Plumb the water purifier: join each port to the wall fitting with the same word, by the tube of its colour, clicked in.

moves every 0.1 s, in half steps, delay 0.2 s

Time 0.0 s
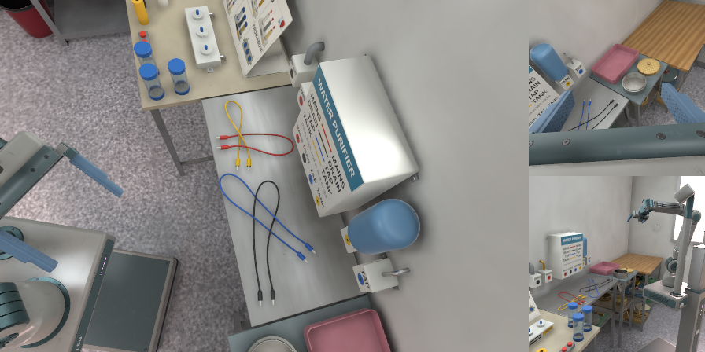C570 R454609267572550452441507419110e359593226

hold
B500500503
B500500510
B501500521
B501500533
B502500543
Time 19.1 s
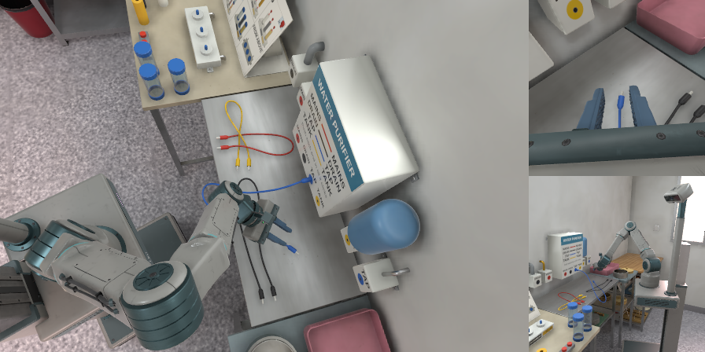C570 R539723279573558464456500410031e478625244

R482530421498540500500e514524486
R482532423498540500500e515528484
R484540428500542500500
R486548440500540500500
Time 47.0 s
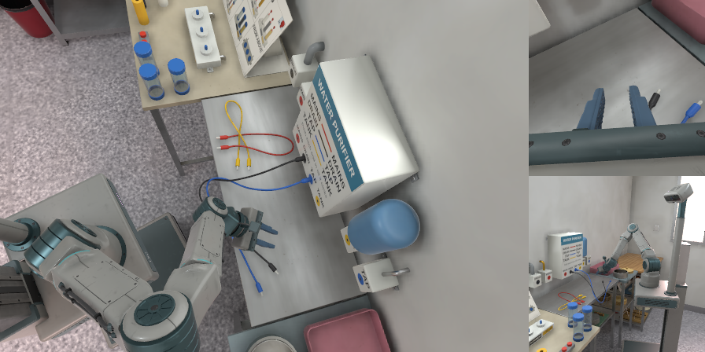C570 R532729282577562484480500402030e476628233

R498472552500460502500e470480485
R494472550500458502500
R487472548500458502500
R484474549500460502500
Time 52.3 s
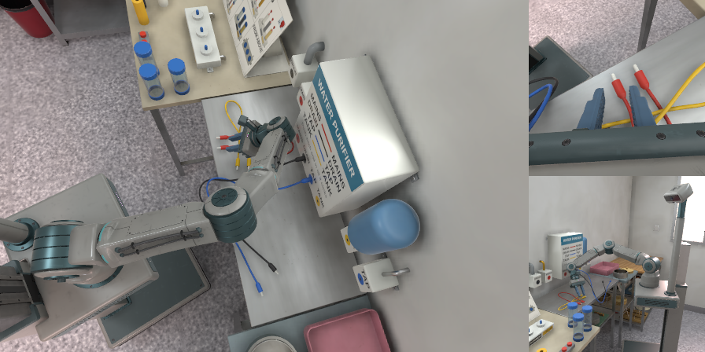C570 R496746365435574514520499598030e500664286

R480526509498500500500
R476534511
R482530511
R486528504
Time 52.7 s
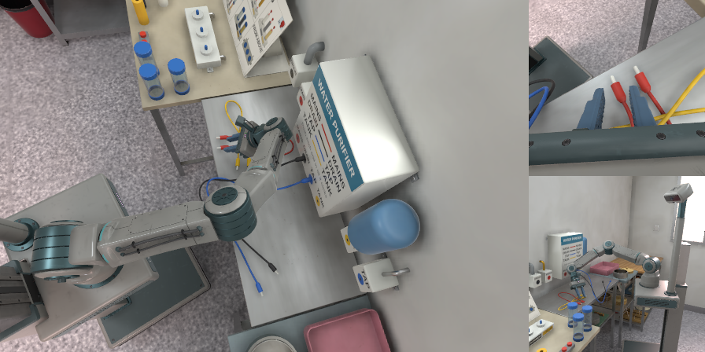C570 R493750366434574513520500598030e500665287

R490526502
R494518500
hold
hold
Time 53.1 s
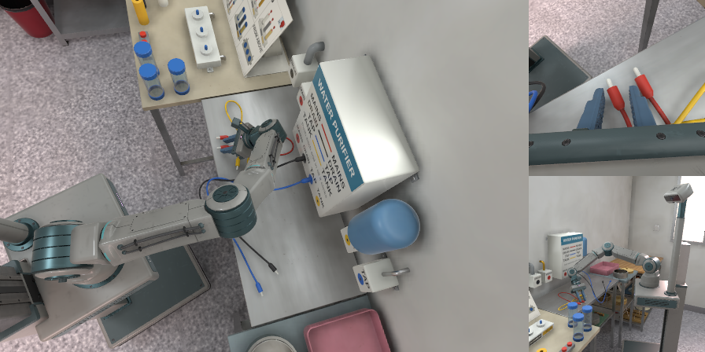C570 R490755367434574513520500598030e500667289

R502498500500500500470
hold
R500500500
hold
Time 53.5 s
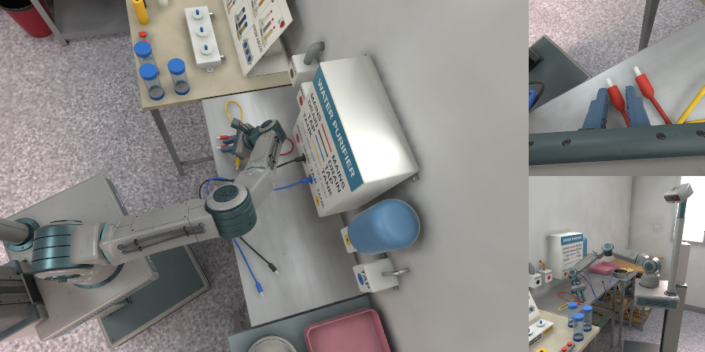C570 R490755367434574513520500598014e500668289

hold
hold
hold
hold
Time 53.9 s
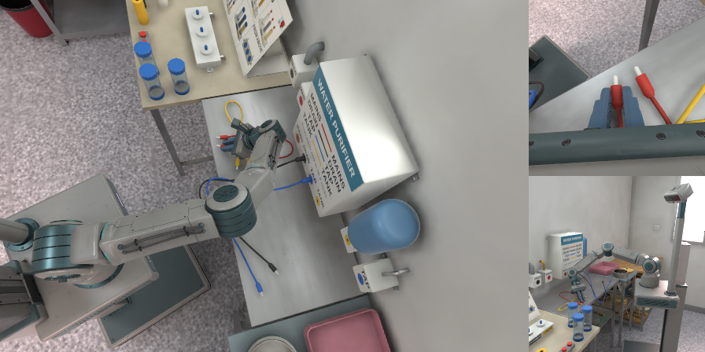C570 R490756367434574513520500598014e500668289

hold
hold
hold
R500476502500504500500
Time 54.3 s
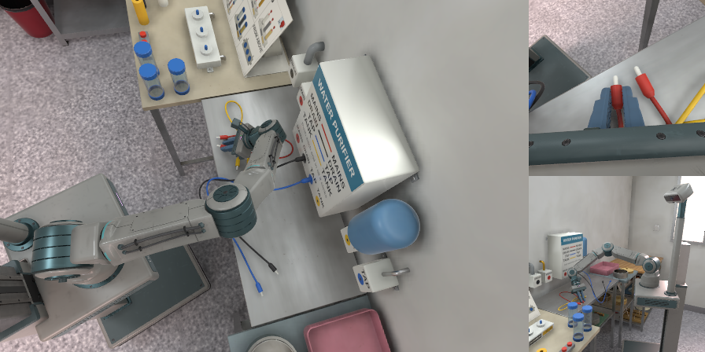C570 R490756367434574513520500598014e500668289

R502452504500512500500e497468480
R508436508500522500500e495456468
R514438512500532500500e493452462
R518452515500538500500e493458464
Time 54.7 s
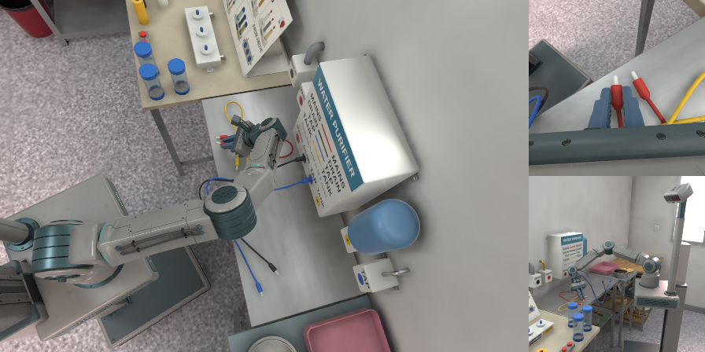C570 R491750367435574517526500597014e500665287

R521468517500540500500e495468468
R525478519500542500500
R525482519502540500500
R527484517502540500500
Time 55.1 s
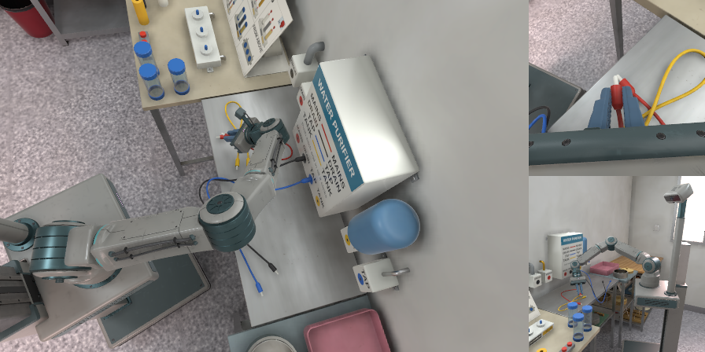C570 R495741370442575533550501587014e499657280

R527486517500540500500
R527486517500542500500
R527486517500542500500
R526486515500542500500
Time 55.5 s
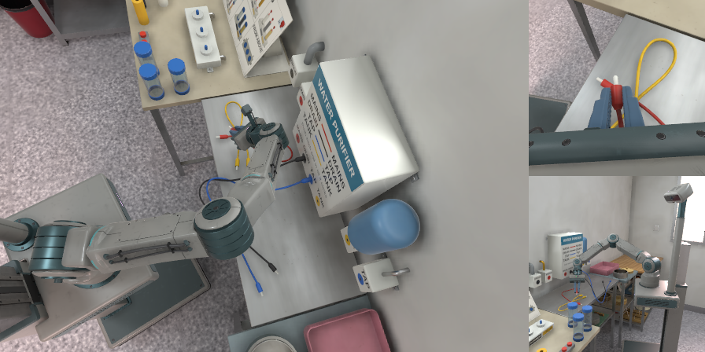C570 R500737374454574548573501569014e497651276

R527484517500540500500
R527484517500540498500
R528484515500540498500
R526486515500540500500
